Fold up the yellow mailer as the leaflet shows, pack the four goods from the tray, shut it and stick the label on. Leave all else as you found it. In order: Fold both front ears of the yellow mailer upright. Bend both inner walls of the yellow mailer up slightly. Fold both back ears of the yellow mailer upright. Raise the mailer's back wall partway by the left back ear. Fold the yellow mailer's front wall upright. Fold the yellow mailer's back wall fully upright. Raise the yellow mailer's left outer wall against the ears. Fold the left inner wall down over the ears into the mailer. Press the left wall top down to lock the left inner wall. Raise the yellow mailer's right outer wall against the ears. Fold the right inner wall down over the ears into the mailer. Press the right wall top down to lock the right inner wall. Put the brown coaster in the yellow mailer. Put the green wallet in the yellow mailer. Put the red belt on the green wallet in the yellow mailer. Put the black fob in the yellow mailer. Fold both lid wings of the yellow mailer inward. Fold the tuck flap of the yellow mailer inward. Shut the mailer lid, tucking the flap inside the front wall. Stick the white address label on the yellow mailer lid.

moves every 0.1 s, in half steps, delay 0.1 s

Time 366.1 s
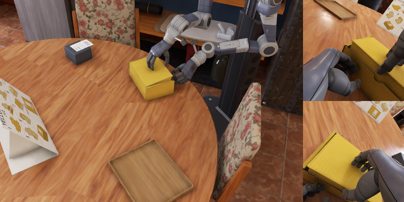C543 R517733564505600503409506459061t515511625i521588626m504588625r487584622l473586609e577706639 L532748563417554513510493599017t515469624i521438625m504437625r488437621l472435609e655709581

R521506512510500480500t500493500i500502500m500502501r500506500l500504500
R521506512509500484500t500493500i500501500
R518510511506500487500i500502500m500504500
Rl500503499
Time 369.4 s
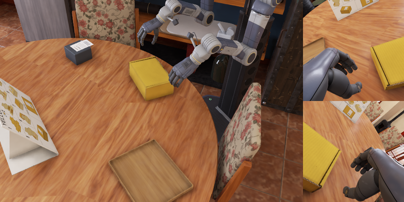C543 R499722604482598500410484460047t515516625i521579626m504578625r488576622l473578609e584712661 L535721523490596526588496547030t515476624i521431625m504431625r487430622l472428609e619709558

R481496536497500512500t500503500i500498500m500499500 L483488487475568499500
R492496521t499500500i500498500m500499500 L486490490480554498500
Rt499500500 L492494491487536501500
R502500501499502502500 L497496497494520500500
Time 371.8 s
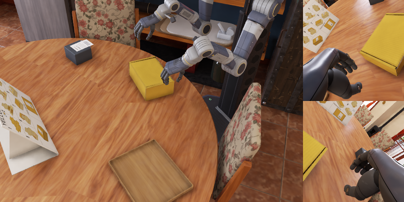C543 R494721613473596498412474461039t515520625i521574626m504574625r488575622l473576609e582726657 L530718519501600509600500490032t515476624i521430625m504430625r487429622l472427609e605714543

R446490528502494509500
R418498541502492513500i500499500r500499500l500499500
R398506552502490515500t500501500r500499500
R386512557504488516500r500499500l500498500
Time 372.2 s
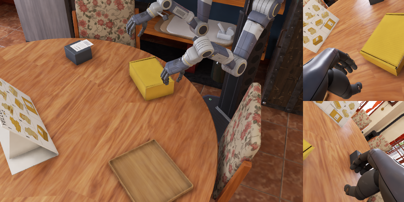C543 R480719619467594498416470456037t515520625i521573626m504573625r488574622l473576609e577726654 L530718519501600509600500490032t515476624i521430625m504430625r487429622l472427609e605714543

R381516560503488518500t500501500i500499500m500499500r500499500
R380516562503488520500i500499500r500499500
R382516562503488520500t500506499i500496499m500499500r500499500
R383518560503488520500t500501500i500499500r500498500l500499500
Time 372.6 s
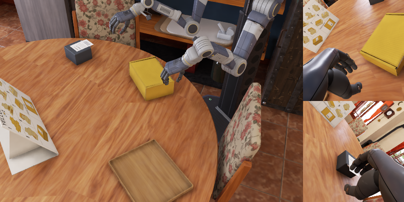C543 R453723632456590497424461447035t515521625i521572626m504572625r488573622l473574609e565722650 L530718519501600509600500490032t515476624i521430625m504430625r487429622l472427609e605714543

R387524553502488521500t500505499i500497499m500499499
R395534541498490522500t500501500i500499500m500497500r500498500l500498500
R418550518488494526500t500504500i500498500m500499500l500498500
R440566498482496528500t500500501i500500501r500498500l500499500e473486509
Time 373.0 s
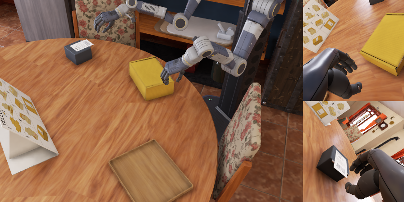C543 R429729642443582492436450442029t515525624i521569625m504570625r488570622l473573609e548716652 L530718519501600509600500490032t515476624i521430625m504430625r487429622l472427609e605714543

R462566489483498524500t500502500i500499500m500499500r500499500l500499500
R479552486486502519500t500498500
R493530490491502510500t500499500
R500510494
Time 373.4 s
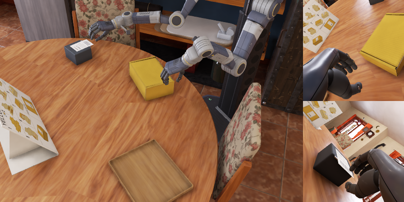C543 R420741640432571483445434449027t515526624i521568625m504569625r488569622l473572609e544713653 L530718519501600509600500490032t515476624i521430625m504430625r487429622l472427609e605714543

R502498499499500502500i500501500
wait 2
R502498501
hold
R499498498t500502499r500499500l500498500
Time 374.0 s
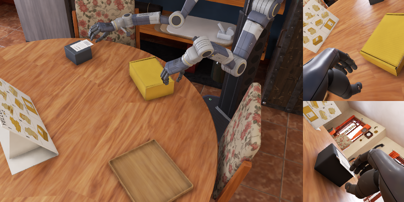C543 R420742639431570482446433449029t515525624i521569625m504569625r488569622l473572609e544713653 L530718519501600509600500490032t515476624i521430625m504430625r487429622l472427609e605714543

R494498492t501507499i500498500m500499500
R486498484t500503500i500497500m500497500r500497500l500497500
R478498475t500503500i500499500m500499500
R472498473t499499500i500499500m500499500
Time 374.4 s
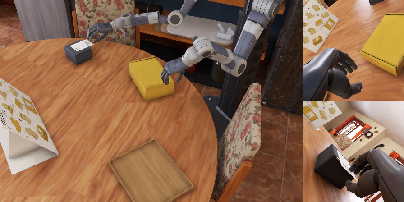C543 R418742637431570482446433449022t515529624i521567625m504567625r488567622l473569609e542712653 L530718519501600509600500490032t515476624i521430625m504430625r487429622l472427609e605714543

R477498479t500501500r500498500l500498500
R487498486t501507498i500496499m500498499
Rt500499500i500501500m499500500
R502496499t500505499i500498500m500499500
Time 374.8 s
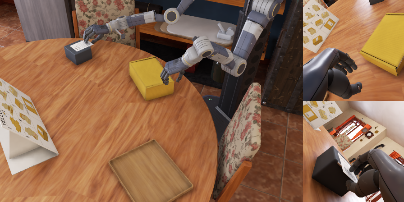C543 R413742632431570482445433449018t516533623i521565625m504566625r488565622l473567609e536707652 L530718519501600509600500490032t515476624i521430625m504430625r487429622l472427609e605714543

Rt499496502i500501501m500500501r500499500l500498500
Rt500501501i500497500m500496500r500495500l500495500
Rt500501501i500496500m500496500l500495500
Rt500505500i500495500m500495500r500495500l500494500
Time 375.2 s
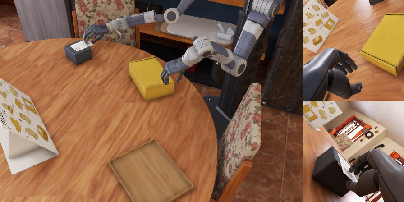C543 R413742632431570482446433449018t515531624i521564625m504565625r488562622l473564609e536707652 L530718519501600509600500490032t515476624i521430625m504430625r487429622l472427609e605714543

Rt500505500i500496500m500496500r500495500l500494500
Rt500504500i500496500m500495500r500495500l500494500
Rt500505500i501500500m500495500r500495500l500494500
Rt500505500i500501500m500495500r500495500l500495500
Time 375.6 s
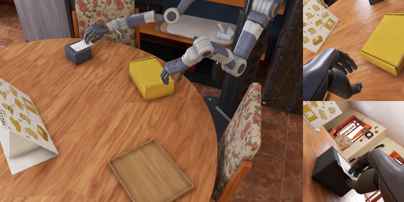C543 R413742633431570482446433449009t515535625i521560626m504559625r488556622l473557610e536707652 L530718519501600509600500490032t515476624i521430625m504430625r487429622l472427609e605714543

Rt500501500m500495500r500496500
Rt500504498i500497499m500499499r500499500l500501500
Rt501509497i500494499m500498499
R502494501t501510497i500495499
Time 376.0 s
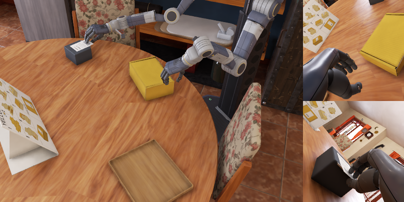C543 R413741633431570482446433449007t515536625i521560625m504557625r488552622l473554610e536707652 L530718519501600509600500490032t515476624i521430625m504430625r487429622l472427609e605714543

R505484504
R507474504i499495498m500497498
R510462507t501504499i499494498m500496498l500499500
R512462508t500505498i500495498m500498499
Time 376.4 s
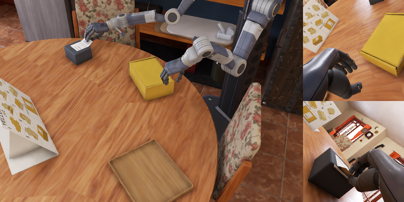C543 R413738633431570482445433449000t515543623i521557624m504555625r488553622l473555610e537708651 L530719519501600509600500490032t515476624i521430625m504430625r487429622l472427609e605714543

R509472505t500506498
R504484501t500507498i500496499
Rm501498499
Rr500499500
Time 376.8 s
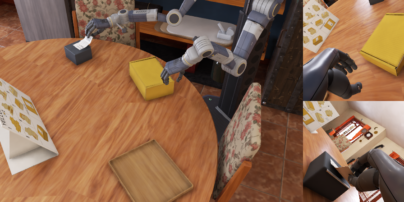C543 R415733634431570482445433449000t515544623i521556624m504555625r488553622l473554610e539709652 L530718519501600509600500490032t515476624i521430625m504430625r487429622l472427609e605714543

Ri500495499m500497499
R503496503l500499500 L501498502
R507482506503500497500i500495498m500496499r500499500 L493500502501508502500
R510464507506500493500t500507497 L482502505503516503500
